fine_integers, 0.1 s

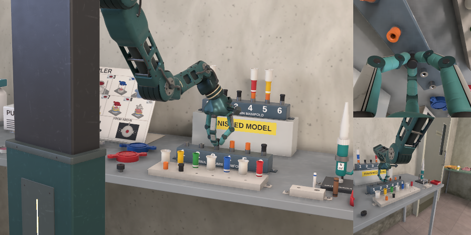R 602 16 80, 0 0 -100, -72 70 0, 9, tips 0 -13 151, 12 7 151, -11 6 151. Base. Camera -1019 -1038 551, 78 59 -20, 61 -79 3
60179,1634,7954,12200,-28947,-24,931,0,-1265,15095,1187,686,15106,-1083,625,15130,0,0,0

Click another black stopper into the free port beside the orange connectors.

60164,1497,8045,12196,-28960,-1,0,0,-65,14495,-413,-215,14106,517,-275,14130,-3,0,-2
